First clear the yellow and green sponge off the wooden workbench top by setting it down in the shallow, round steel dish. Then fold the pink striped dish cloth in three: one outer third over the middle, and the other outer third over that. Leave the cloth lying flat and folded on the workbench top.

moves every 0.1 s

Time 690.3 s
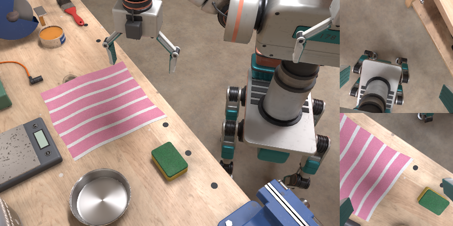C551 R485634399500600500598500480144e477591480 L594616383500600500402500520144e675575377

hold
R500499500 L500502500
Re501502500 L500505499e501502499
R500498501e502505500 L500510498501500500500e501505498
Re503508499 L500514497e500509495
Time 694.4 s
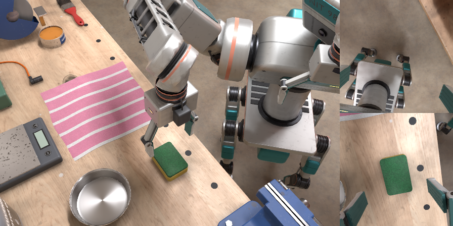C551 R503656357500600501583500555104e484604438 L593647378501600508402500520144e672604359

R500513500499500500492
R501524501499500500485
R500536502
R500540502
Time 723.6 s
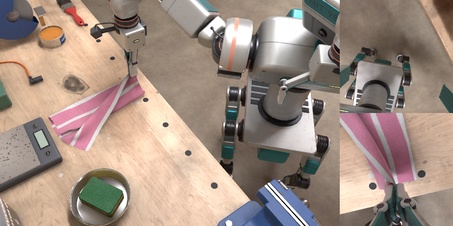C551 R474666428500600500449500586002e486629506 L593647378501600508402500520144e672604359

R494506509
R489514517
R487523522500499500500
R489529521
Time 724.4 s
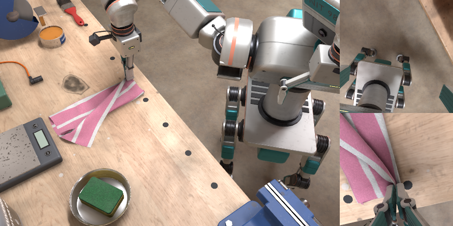C551 R469678437500600500448500585002e490637515 L593647378501600508402500520144e672604359

hold
hold
hold
R500500500500500500520
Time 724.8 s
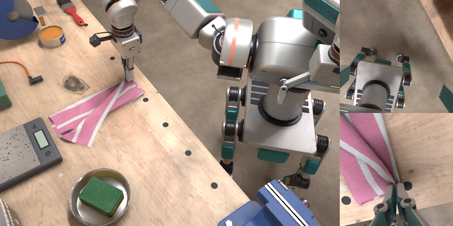C551 R469680437500600501448500585002e490637515 L593647378501600508402500520144e672604359

hold
hold
hold
hold
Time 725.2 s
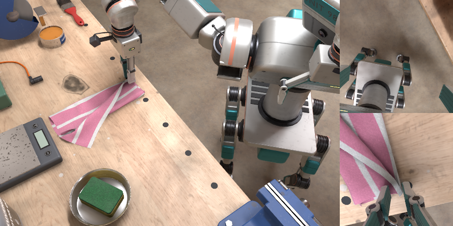C551 R469680437500600501448499585022e490637515 L593647378501600508402500520144e672604359

hold
R500497500500499500500
R498484501500495500500
R496471500500490500506
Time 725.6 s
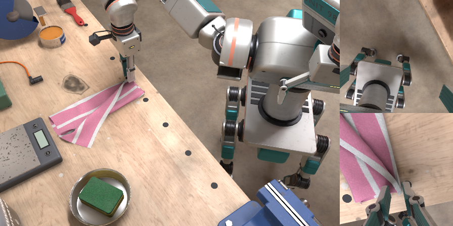C551 R469677437500600501445499584022e490636515 L593647378501600508402500520144e672604359

R492465489500485500500
R488468476500481500509
R483478459500480500500e475482462
R481489448500480500503e468489453
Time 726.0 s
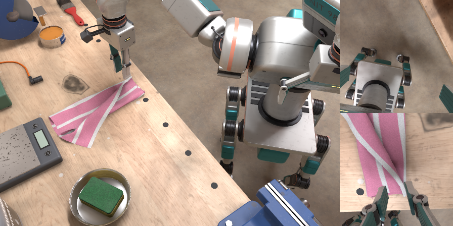C551 R464667428500600501429499570034e488627507 L593647378501600508402500520144e672604359

R480495442499481500500e466494448
R479499441499481500503e469495446
R479499440499481500500e473494445
R479499440499481500503
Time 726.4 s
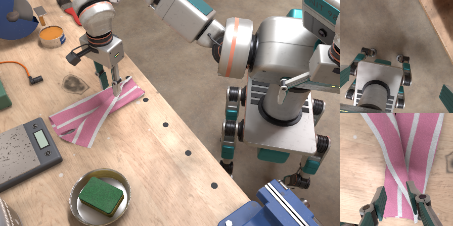C551 R459666410500600501416499555037e477624488 L593647378501600508402500520144e672604359

R479499439499482500500
R479499440499482500503
R479500440498482500500
R479499443498482500500
